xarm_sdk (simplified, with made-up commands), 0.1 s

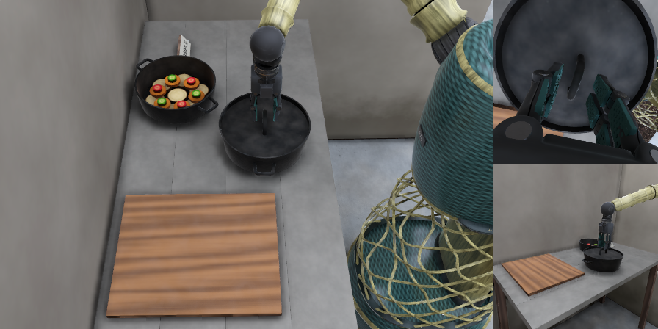R 610 -119 953, 0 0 -100, -100 3 0, 45. Base. Camera 682 923 1993, -1 -63 -78, -100 2 0
arm.set_servo_cartesian([609.6, -119.3, 952.9, 179.7, 0.0, -91.9])
arm.set_gripper_position(342)
base.move(0.0, 0.0, 0.0)

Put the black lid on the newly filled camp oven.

arm.set_servo_cartesian([605.8, -118.7, 991.7, 179.7, 0.0, -91.9])
base.move(-0.1, 0.0, 0.0)
